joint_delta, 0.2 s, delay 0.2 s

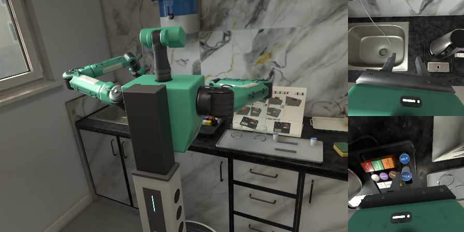R joints 81 21 -91 81 82 -84 66, 649 -66 93, 0 0 -100, -10 -100 0, 29. L joints 134 78 -121 117 81 -68 24, 582 433 344, 59 -1 -81, -22 -96 -15, 56. Torso joints 663. Base. Camera -943 -518 804, 83 40 -39, 40 -91 -10

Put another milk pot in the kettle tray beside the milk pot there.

R492498498494494506497497 L500500500500500500499500 B500500500
